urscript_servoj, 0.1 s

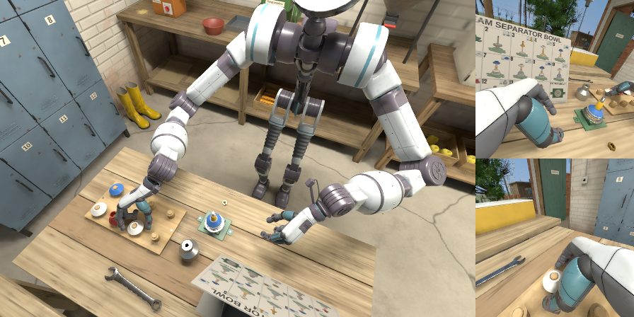R joints 53 41 -29 96 8 -73 103, 856 -384 36, 52 23 -82, 45 -89 3, 47, tips 21 12 153, 21 104 155, 9 54 93. L joints 54 49 -41 117 52 -47 65, 679 81 93, -1 -70 -71, -100 1 0, 19, tips 21 -30 153, 22 -85 155, 9 -54 93. Torso joints 474. Base. Camera 1013 90 899, -56 -23 -79, -40 92 2
servoj([0.9258, 0.7119, -0.5082, 1.6814, 0.1440, -1.2685, 1.8011]) # right
rq_move(154) # right
set_thumb([0.021, 0.012, 0.153]) # right
set_index([0.021, 0.104, 0.155]) # right
set_middle([0.009, 0.054, 0.093]) # right
servoj([0.9400, 0.8543, -0.7232, 2.0394, 0.9097, -0.8201, 1.1263]) # left
rq_move(214) # left
set_thumb([0.021, -0.030, 0.153]) # left
set_index([0.022, -0.085, 0.155]) # left
set_middle([0.009, -0.054, 0.093]) # left
set_torso([0.474])
set_base([0.000, 0.000, 0.0000])

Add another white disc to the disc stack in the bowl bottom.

servoj([0.9251, 0.7128, -0.5080, 1.6829, 0.1427, -1.2685, 1.8024]) # right
rq_move(160) # right
set_thumb([0.021, 0.015, 0.153]) # right
set_index([0.021, 0.101, 0.155]) # right
set_base([0.000, 0.000, 0.0002])
